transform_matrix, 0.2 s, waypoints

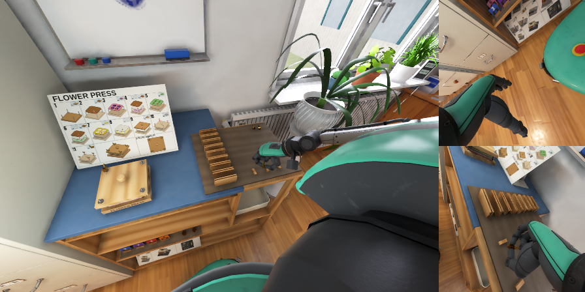R 315 -418 859, 0 -2 -100, 92 38 -1, 2, tips 17 34 106, 20 57 108, 6 44 65, -10 41 58, -22 41 53. L 50 374 457, -34 19 -92, -94 -2 34, 96, tips 15 12 123, 21 -106 124, 4 -106 125, -13 -107 122, -28 -104 102. Base. Head -33 43. Camera 95 -45 1368, 58 -40 -71, -54 -84 3
right matrix: -0.383 0.924 -0.004 0.315 0.924 0.383 -0.018 -0.418 -0.015 -0.011 -1.000 0.859; gripper: 0.002; thumb: 0.017 0.034 0.106; index: 0.020 0.057 0.108; middle: 0.006 0.044 0.065; ring: -0.010 0.041 0.058; little: -0.022 0.041 0.053
left matrix: -0.051 -0.939 -0.340 0.050 -0.982 -0.016 0.191 0.374 -0.185 0.343 -0.921 0.457; gripper: 0.096; thumb: 0.015 0.012 0.123; index: 0.021 -0.106 0.124; middle: 0.004 -0.106 0.125; ring: -0.013 -0.107 0.122; little: -0.028 -0.104 0.102
base: 0.000 0.000 0.000
head: -0.571 0.746

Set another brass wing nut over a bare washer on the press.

right matrix: -0.369 0.929 -0.008 0.348 0.929 0.369 -0.011 -0.374 -0.007 -0.011 -1.000 0.878; gripper: 0.000; thumb: 0.019 0.042 0.102; index: 0.021 0.048 0.103; middle: 0.006 0.044 0.064; ring: -0.010 0.041 0.057; little: -0.021 0.041 0.052
left matrix: -0.051 -0.939 -0.341 0.050 -0.982 -0.016 0.190 0.374 -0.184 0.344 -0.921 0.457
